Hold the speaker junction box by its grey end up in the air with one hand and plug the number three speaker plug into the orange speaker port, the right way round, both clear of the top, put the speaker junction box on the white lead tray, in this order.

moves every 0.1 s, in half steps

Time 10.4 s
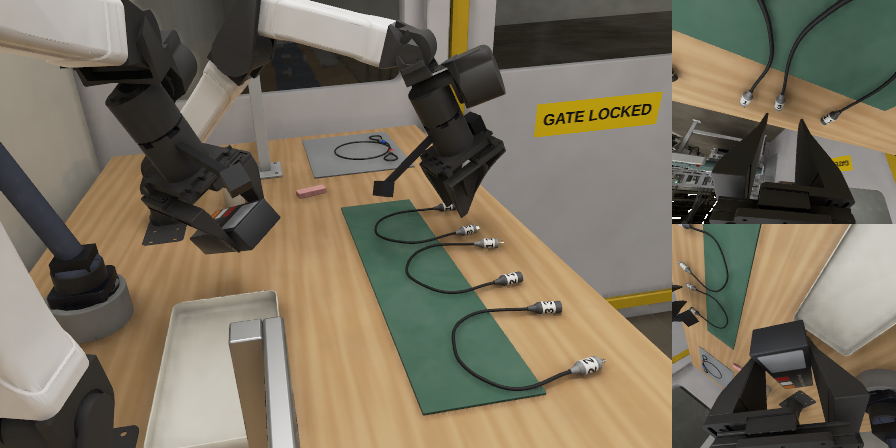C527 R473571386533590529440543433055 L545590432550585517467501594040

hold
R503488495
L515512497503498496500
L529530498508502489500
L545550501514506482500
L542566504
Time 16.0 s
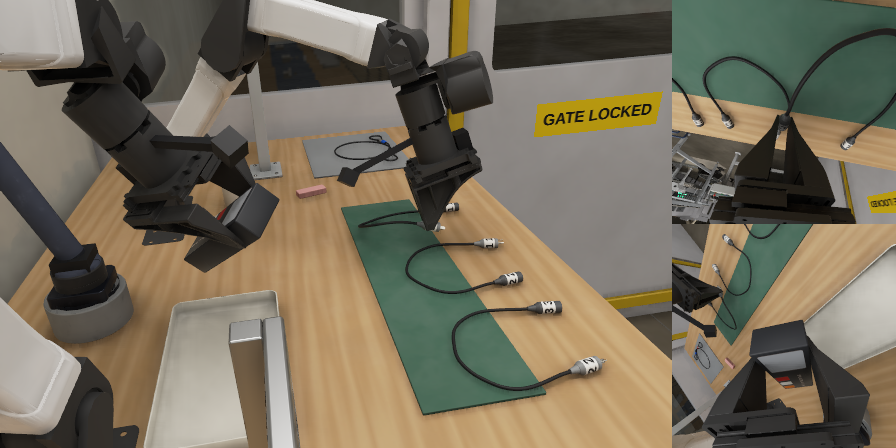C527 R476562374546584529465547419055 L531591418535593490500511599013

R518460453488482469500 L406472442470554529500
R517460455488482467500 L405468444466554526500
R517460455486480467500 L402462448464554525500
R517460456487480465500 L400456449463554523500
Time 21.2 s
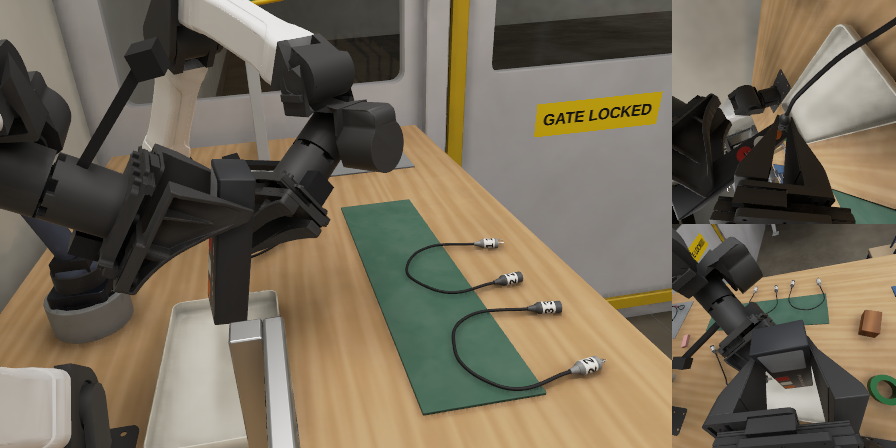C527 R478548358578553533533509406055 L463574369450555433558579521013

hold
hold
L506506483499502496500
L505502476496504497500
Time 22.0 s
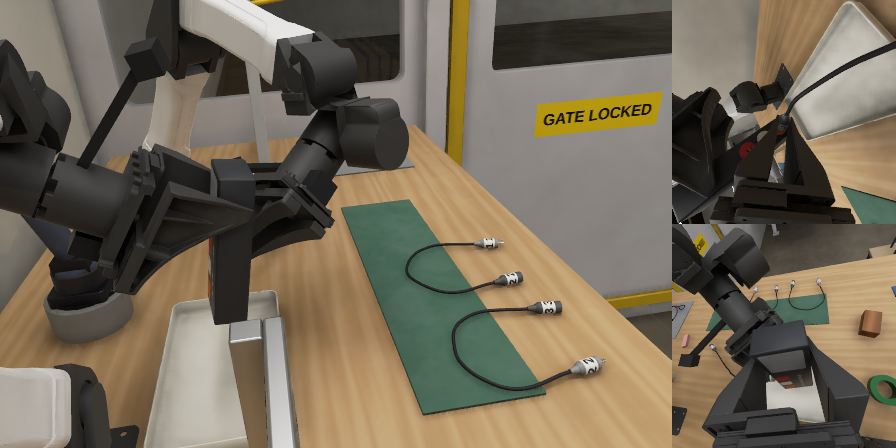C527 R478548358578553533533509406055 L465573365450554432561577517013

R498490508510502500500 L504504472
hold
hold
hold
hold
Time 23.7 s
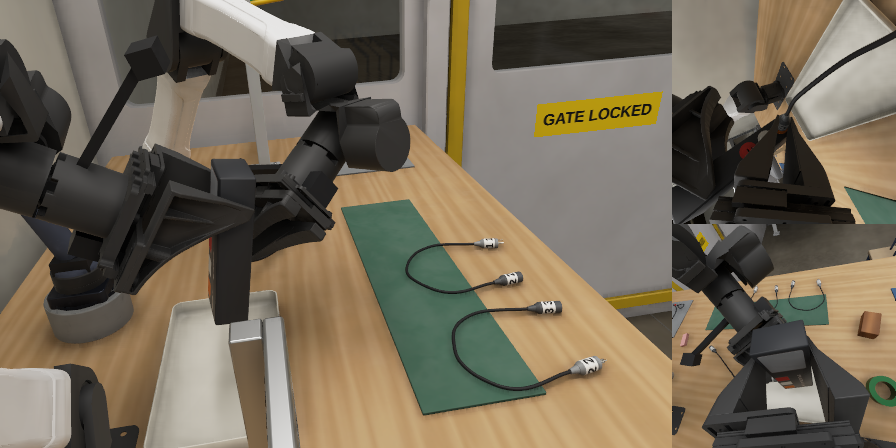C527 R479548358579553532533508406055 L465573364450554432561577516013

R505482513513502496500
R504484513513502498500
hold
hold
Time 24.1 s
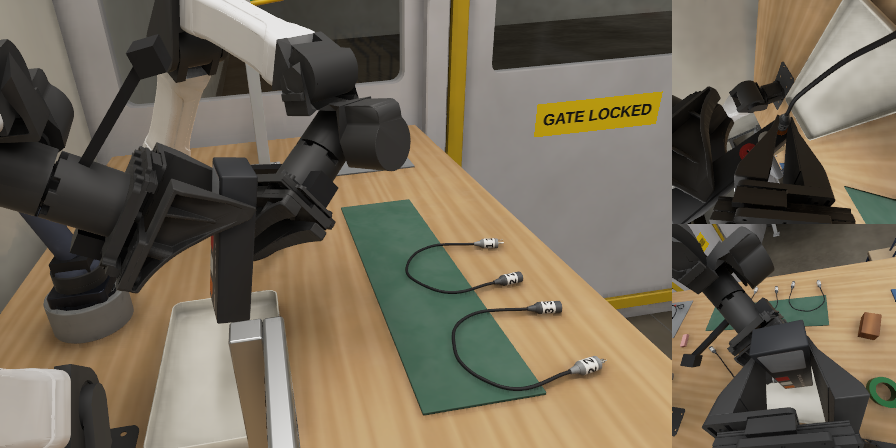C527 R479548358579553532533508406055 L465573364450554432562577517013

hold
R499484514518502502500 L509500485493504496500
R496484518522502502500 L512498482488506498500
R493484523525500505500 L515496478482508496500
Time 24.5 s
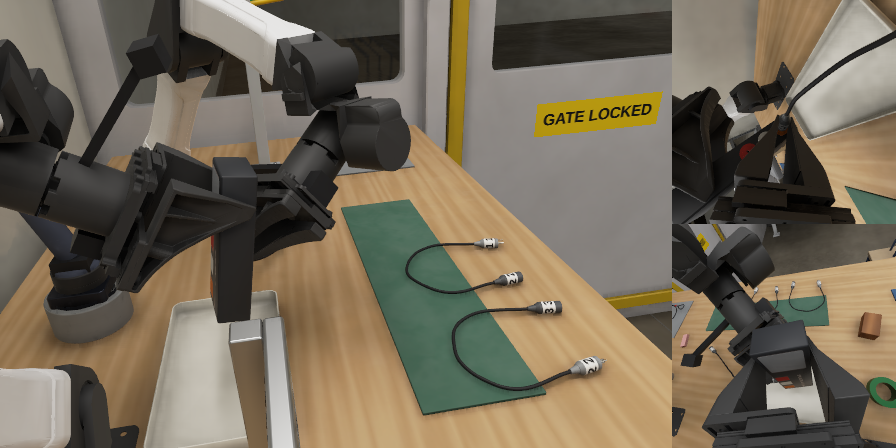C527 R479548358579553532533508406055 L465573364450554432562577516013

R490482529531500508500 L518494473479508494500
R486478538542500515500 L524488464473510491500
R482472551555500519500 L528482453466510485500
R477464565568498526500 L534476442461510480500
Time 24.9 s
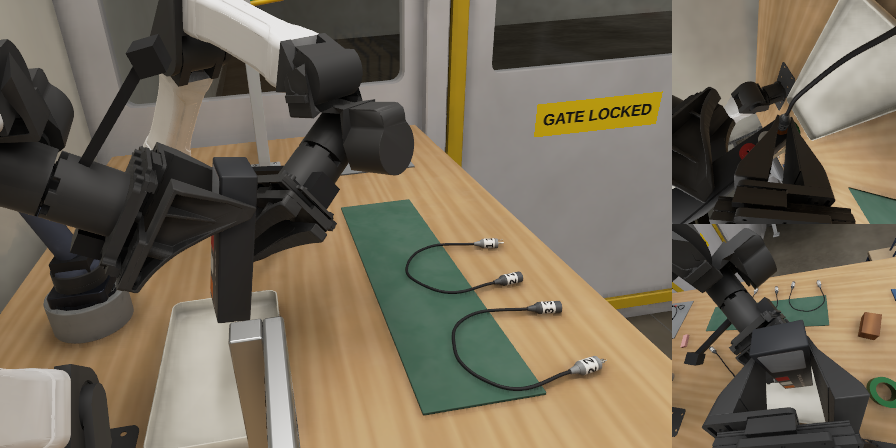C527 R479548358578553532533509406055 L466573363449553432562577513013

R470456580580498530500 L538468430454510474500
R465448593593496537500 L544460421449510471500
R458438606605494544500 L551452410442510466500
R454428617619492548500 L557444399435512460500
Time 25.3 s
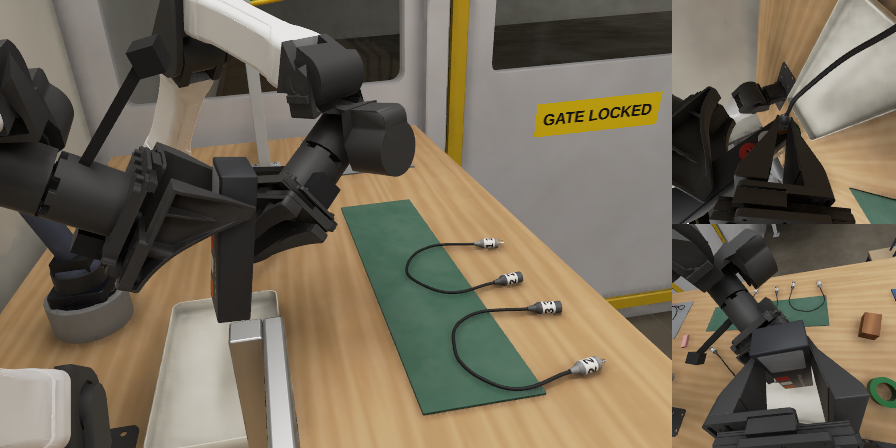C527 R479548358578553532532510406055 L466573363449553432563577513013

R448418628628492554500 L561436390427512457500
R447416632630492555500 L561434388
L559434389427514457500
L559434389
hold
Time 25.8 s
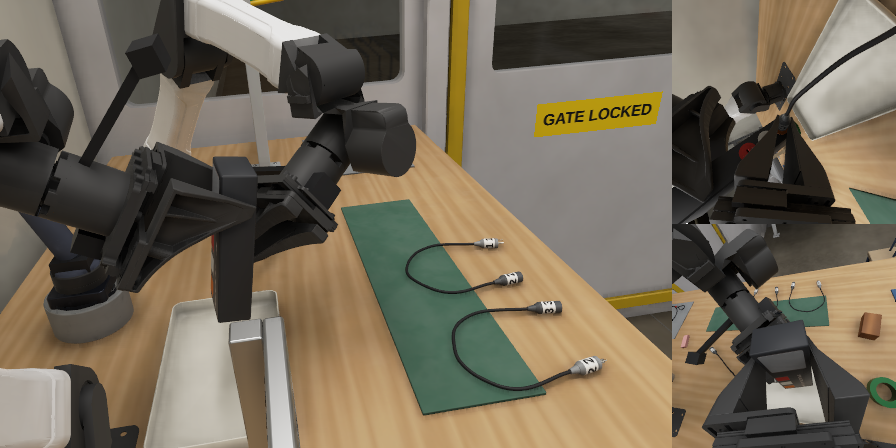C527 R478548358578554532532510406055 L466573362449553432563577513013

hold
hold
hold
R447414632632490555500 L559434389426514454500
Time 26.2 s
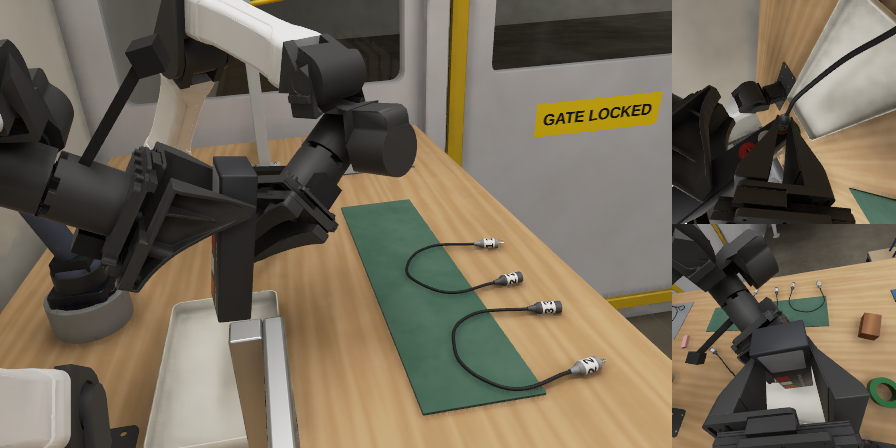C527 R478548358578553532532510406055 L466573362449553432563577513013

R443406640639490559500 L562428384420514451500
R440400647647488562500 L563424378416516449500
R438400649649488562500 L566422377
hold
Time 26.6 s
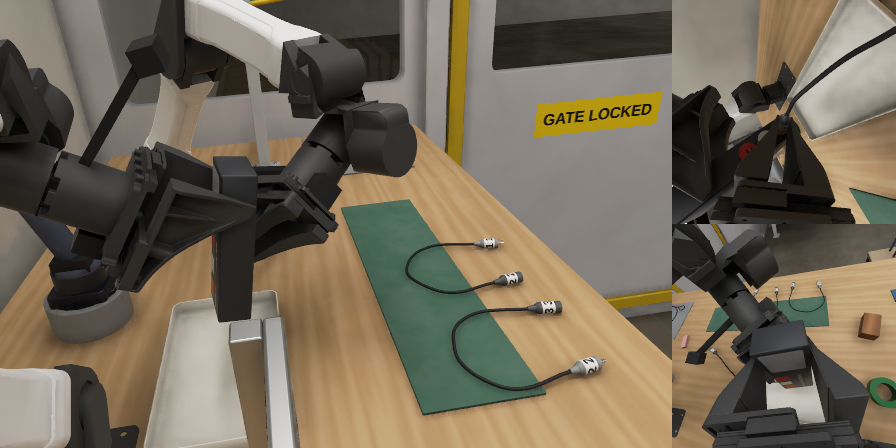C527 R478548358578553533532511406055 L466573362449553432563577513013

hold
R446412636634490555500 L559432387424514454500
R500500500500500500500 L500500500500500500500
hold
hold
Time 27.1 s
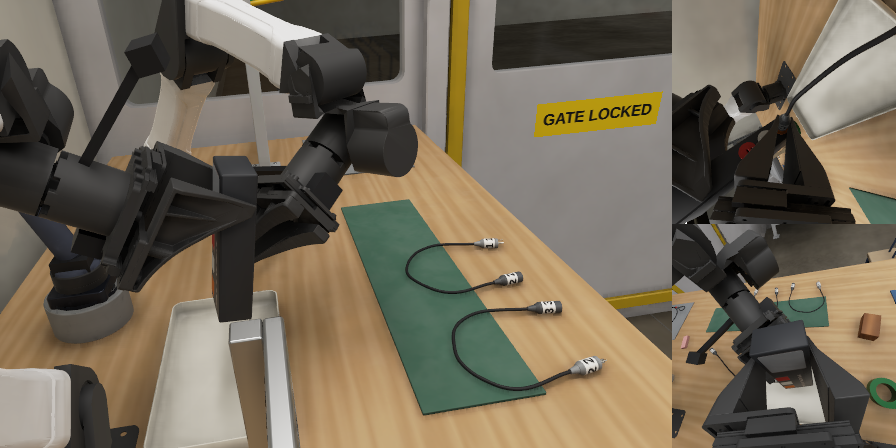C527 R479548358579552533532510406055 L466573362448553432562577513013

hold
hold
hold
hold
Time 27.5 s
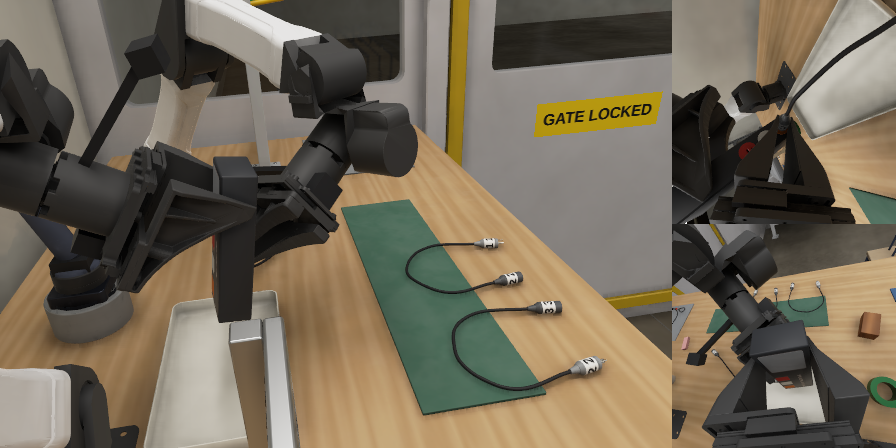C527 R479548358579552532532508406055 L466573363448553433562577513013

hold
R493496517516500509500 L512498480489500492500
R488490530530500514500 L521492467482502486500
R483482544545498521500 L528486453473502480500
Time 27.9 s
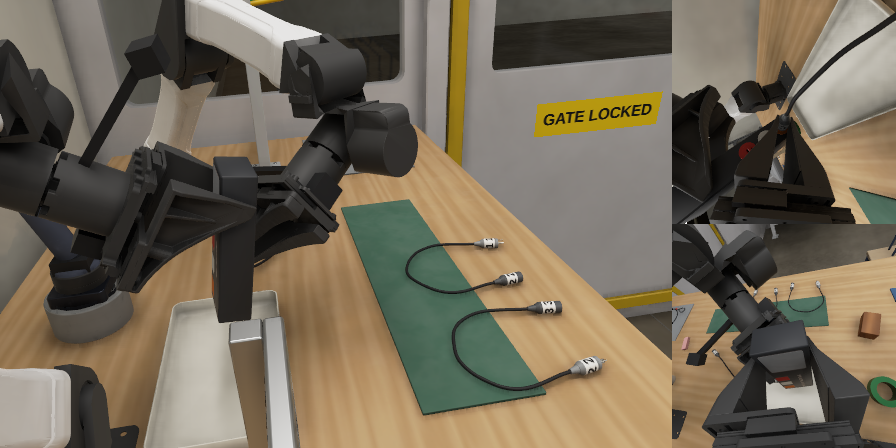C527 R479548358579552531532509406055 L466573363448553433562577513013

R478476557558498526500 L537480440464504474500
R472468570571498531500 L543470427457506469500
R467460585583496535500 L548462414448508463500
R462450596596496542500 L555452401439508457500
R456438607609494546500 L561442390432510452500
R451426621622494551500 L565432378423512448500
R445416630633492557500 L570422367418514443500
R445414632635492558500 L570420367416514442500
L568420367
hold
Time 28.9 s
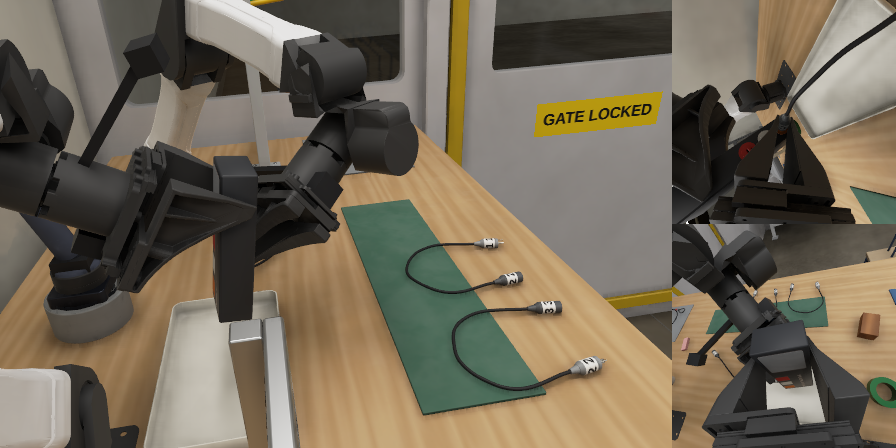C527 R479548358579553532531511406055 L467573362450553432563576513013

R445416634
hold
hold
R442416635635492560500 L569424369412518441500
R440416637637490560500 L572428367408522441500
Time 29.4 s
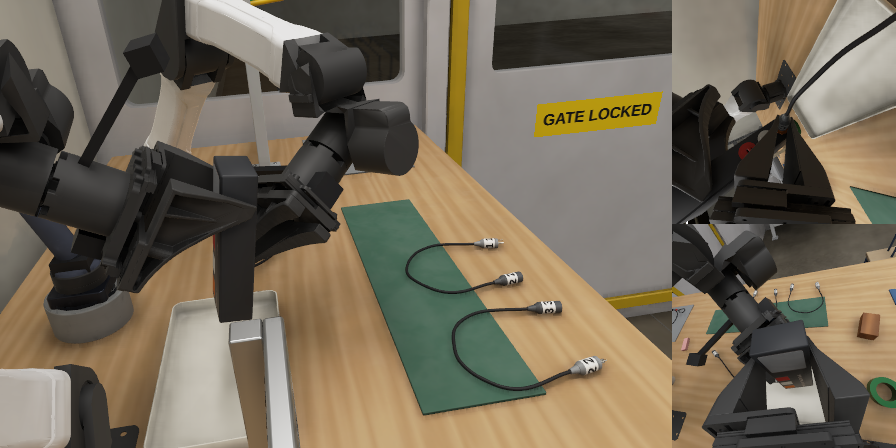C527 R479548358579553532531511406055 L467573362450553432563576513013

R439416639638490562500 L573430368404524438500
R437416640640490565500 L575432368400528437500
hold
hold
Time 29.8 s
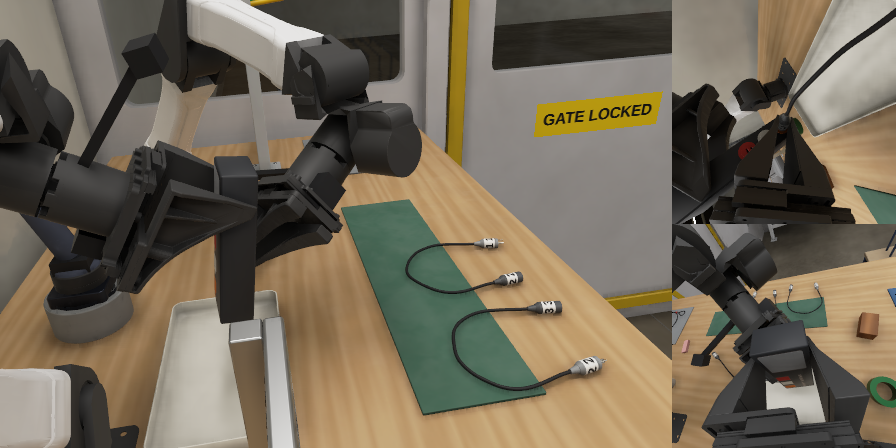C527 R479548357579553531530512405056 L468573360449552431565576509013

L570430377
hold
hold
R434416646640488565500 L570426377412518440500
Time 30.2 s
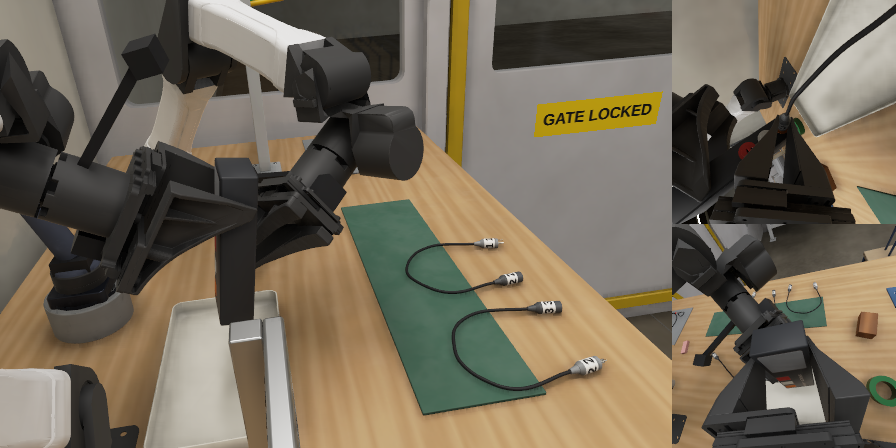C527 R479548357579553531529512405056 L468573360449551431565576507013

R434418646 L570422373413516438500
R434418644 L571420371415512436500
R434420644642490565500 L572416367415510436500
hold
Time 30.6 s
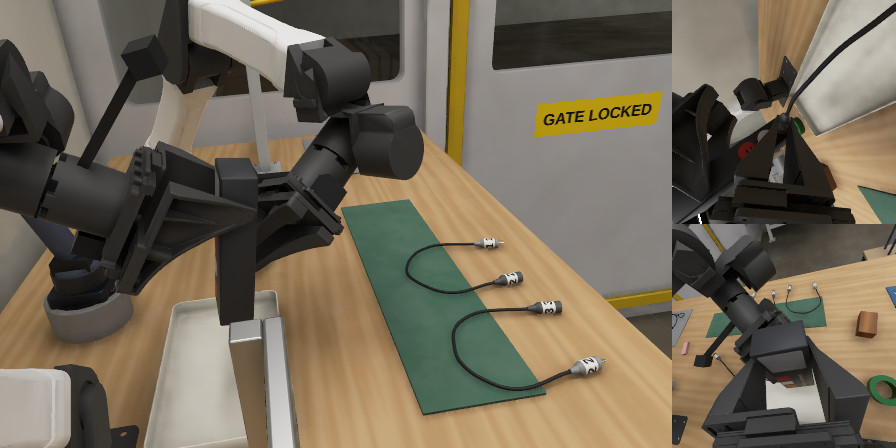C527 R479548357579552531528513405056 L468573360449551431565576507013

hold
hold
hold
hold
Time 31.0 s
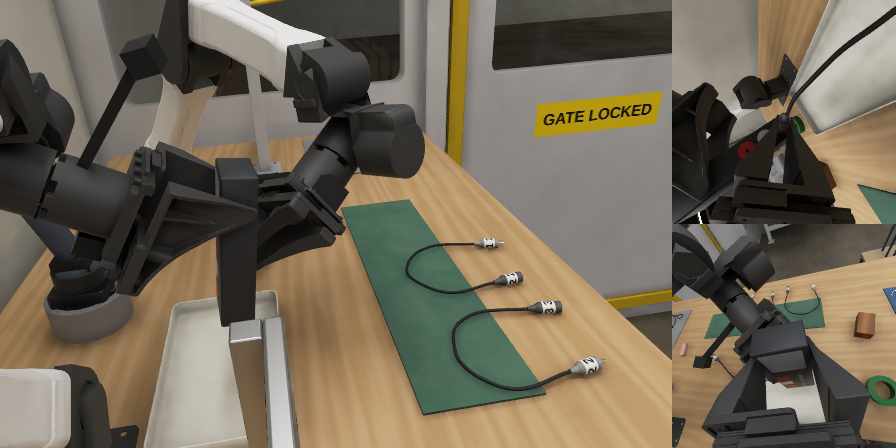C527 R479548356580552530528512405056 L468573359450551430565576508013

R440432637629488561500 L564430386424512440500
R500500500500500500500 L500500500500500500500
hold
hold
hold
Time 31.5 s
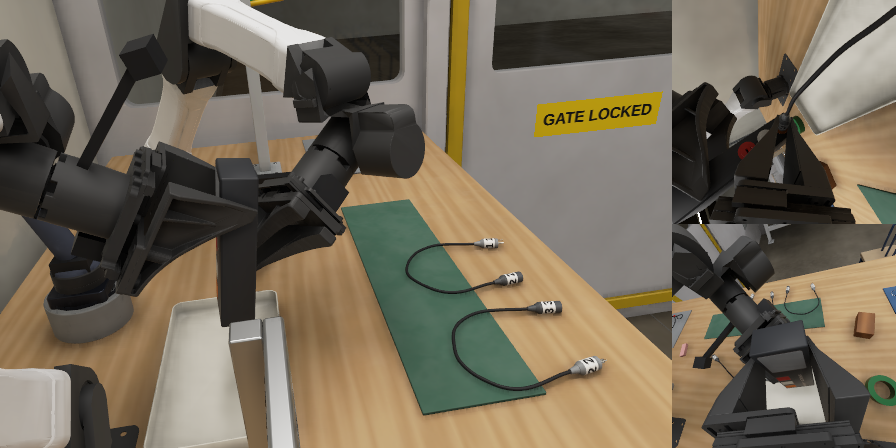C527 R480547356581551529528510405056 L468573360449550431564577508013

hold
R500502490492500498500 L503508507506498501500
R504500480483500493500 L501514516511498504500
R504500478481500492500 L500514518513496507500
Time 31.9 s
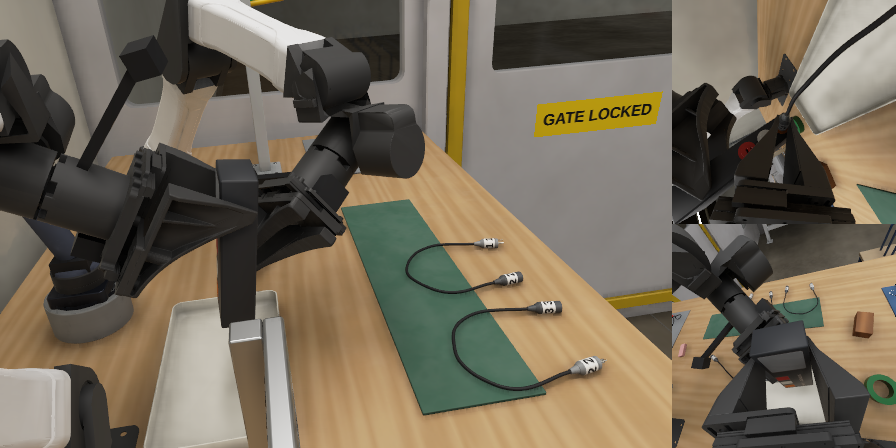C527 R480547355581551529528509404055 L468573360449551431564577509013

R504498482483500493500 L499514514511498506500
R499496494495500497500 L501508504504498501500
R497494505508500502500 L505502493498500498500
R494494509510500502500 L506502491497500495500
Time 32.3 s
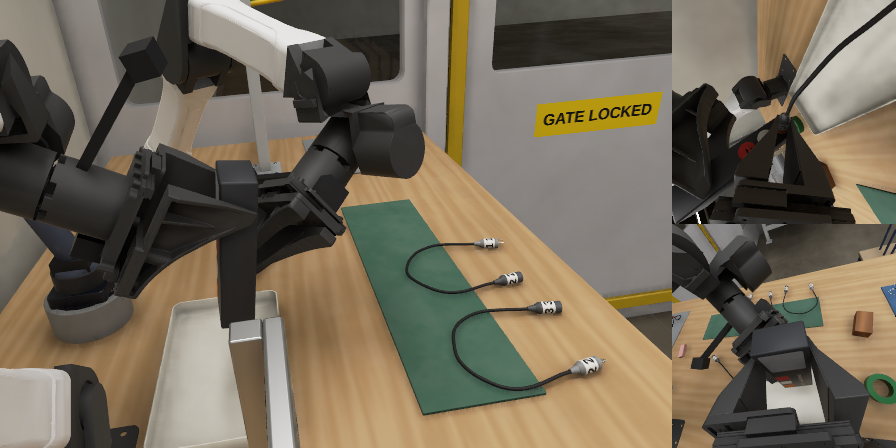C527 R480547355581551528527509404055 L468573360449551431564577509013

L506500491
L508500491496500497500
hold
hold
R496478511515500495500 L520480492493498484500
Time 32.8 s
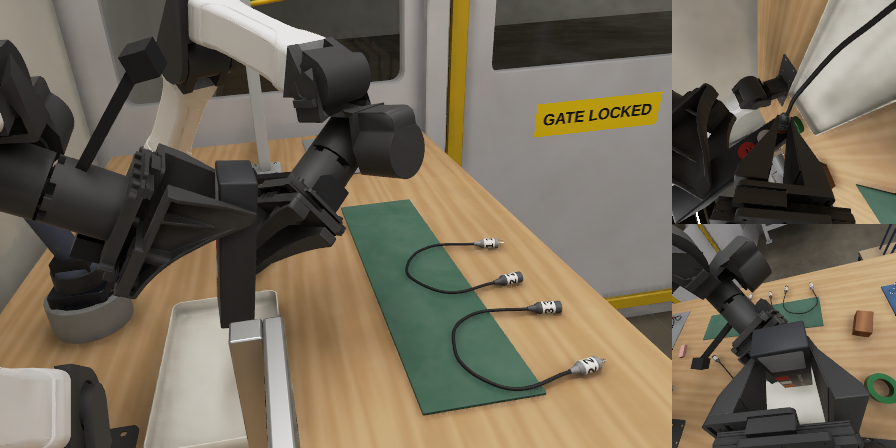C527 R480547355581551529527510404055 L468573360449551431564577509013

R495462515525502489500 L533458490492498470500
R492446521534502484500 L544438484486496456500
R489432524547502481500 L556418477479496443500
R488422530559504481500 L564400466471496433500
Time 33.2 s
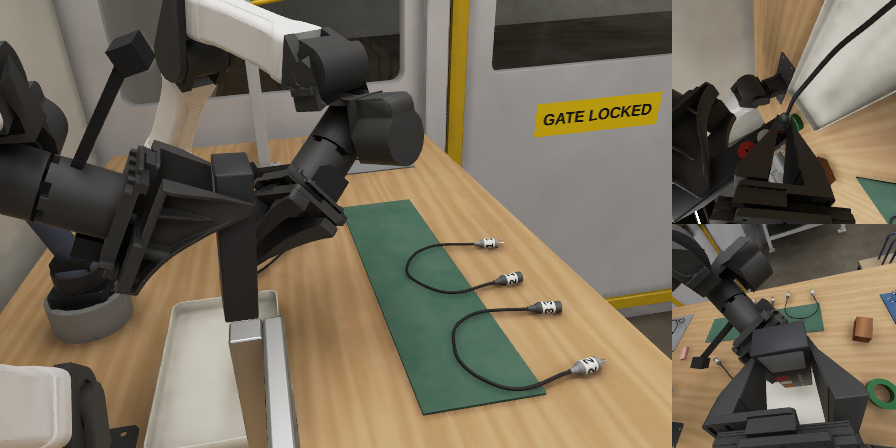C527 R479545356584545530529510405055 L470570361453555431568572511013

R482420537569504489500 L567390452461498429500
R478428547581502504500 L565392431450502433500
R474438558592500519500 L560394412441508437500
R470446569604498533500 L558394395431512439500
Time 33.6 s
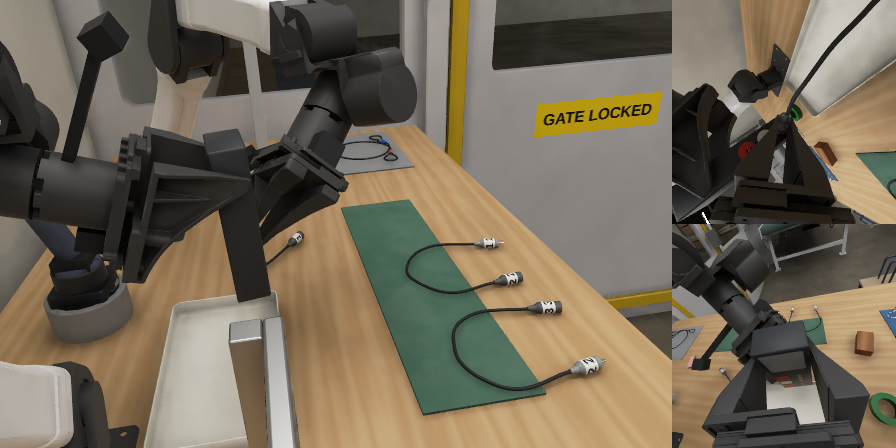C527 R479540356588536531530510405055 L473566361461560430576563512013

R463446580618496544500 L557388379423516438500
R457444591628494552500 L558380365413520436500
R453438601639492559500 L558370353406524432500
R453438603641492559500 L559372349402528429500
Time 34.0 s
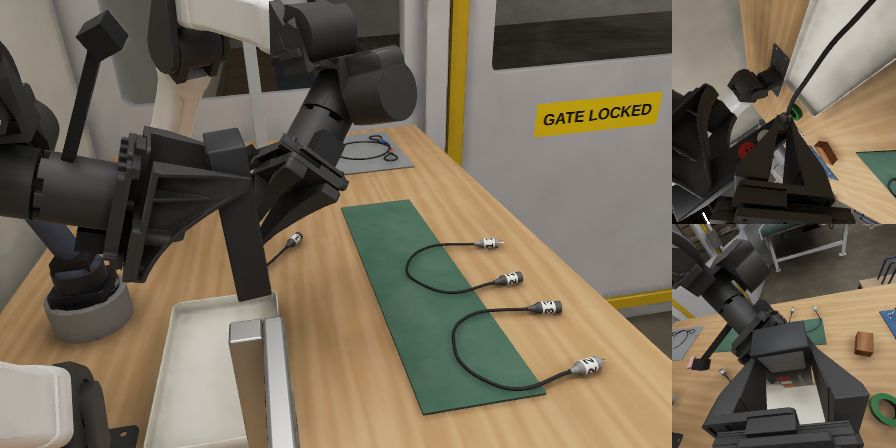C527 R479540356588536531529511405055 L473566360462560430577563512013

L559376347402530429500
L559378349402532431500
L557380350404530432500
R450444604 L554378354409524435500
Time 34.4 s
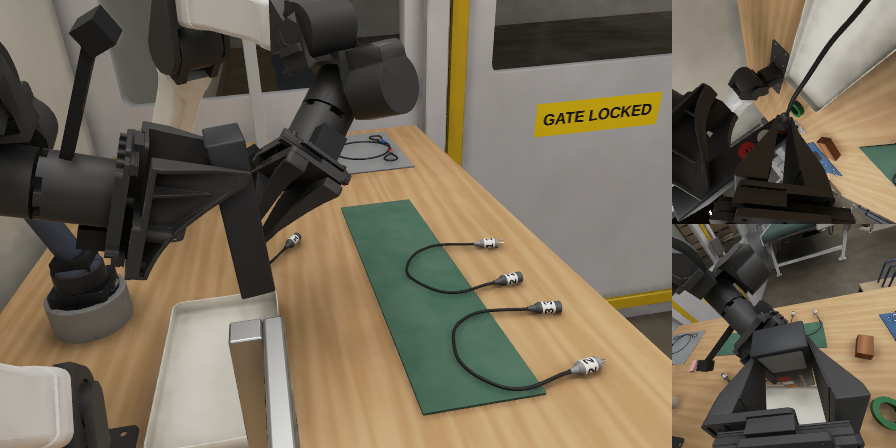C527 R479539355589534531529512405056 L474565359463559429579561509013

L551376359413518438500
L549374359412516440500
L551376359
L551380357411520437500
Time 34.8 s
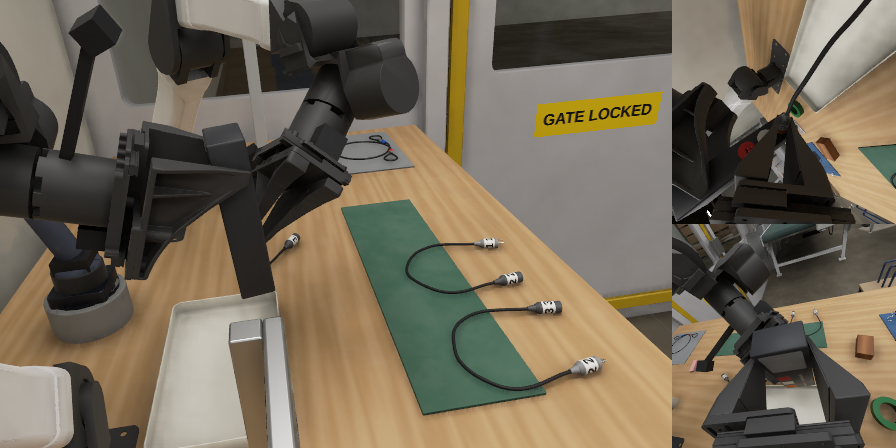C527 R479539355589534532529512405056 L474565359463560429578562511013

L551384357407526434500
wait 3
R454456595623490557500 L549398369416524440500
R461462584610492551500 L546412381425520446500
R465468573597494544500 L544426395436518452500
R471474562584496537500 L540440410445514460500
R476480550571498533500 L538452424454512466500
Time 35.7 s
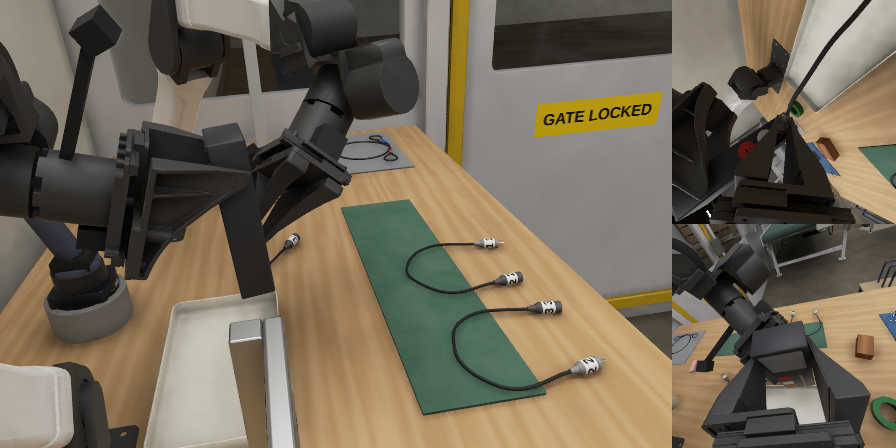C527 R479538355589533532529512405056 L474565360462560429578562511013

R480486541558498526500 L533464437463508472500
R484490529545500519500 L528476453472506478500
R488492518532500515500 L523486466481504484500
R492494509519500508500 L516496481490500490500
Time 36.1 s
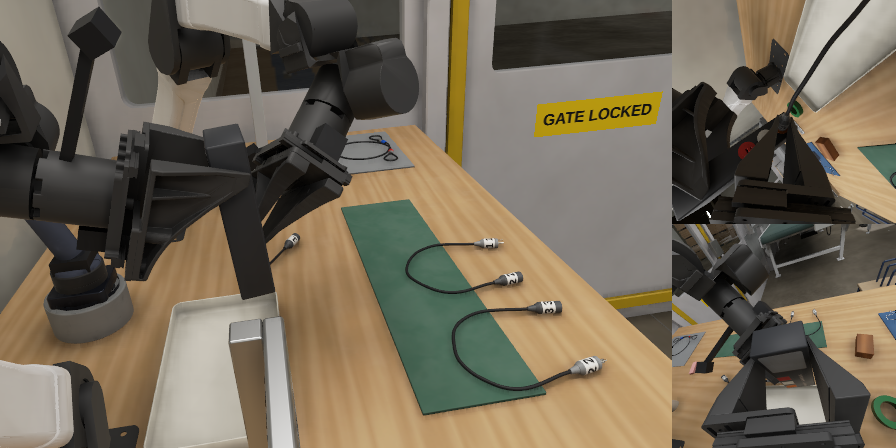C527 R479538355590532531529512405056 L474565360462560429578562511013

R496496499507500504500 L511502494497498495500
R496496497504500503500 L511504496498498498500
L511504496
hold
